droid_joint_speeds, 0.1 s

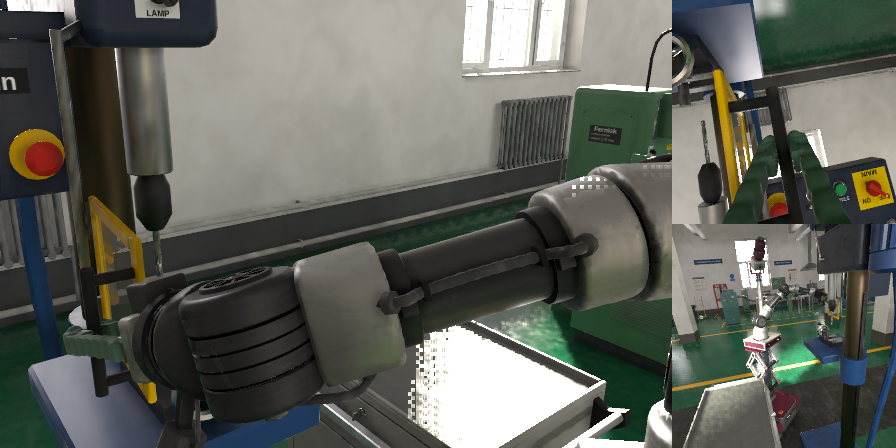R joints 113 -45 128 75 139 -50 93, 704 227 1351, 75 -57 -34, 61 79 0, 7. Torso joints 314. Camera 419 688 1612, 13 -95 -30, -99 -13 0

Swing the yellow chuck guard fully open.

[0.35, -0.36, 0.14, -0.80, 0.25, -0.43, -0.16, 0.95, 0.000]
